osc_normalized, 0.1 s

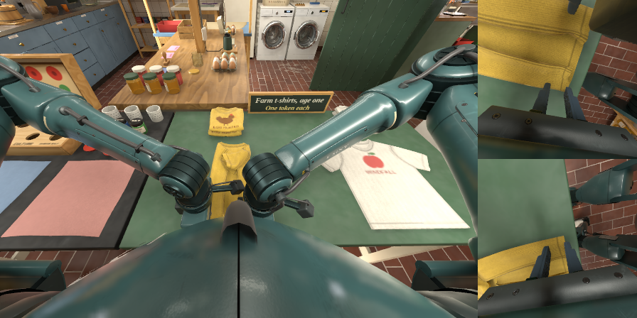R 243 -42 40, -1 1 -100, -100 0 1, 28. L 252 85 37, 0 0 -100, -100 -1 0, 28. Base. Head 0 50. Camera 106 0 457, 64 0 -77, 0 -100 0

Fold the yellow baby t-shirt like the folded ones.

[0.002, -0.009, -0.029, 0.000, 0.000, 0.000, 0.50, -0.004, 0.003, -0.029, 0.000, 0.000, 0.000, 0.49, 0.000, 0.000, 0.000, 0.000, 0.000]
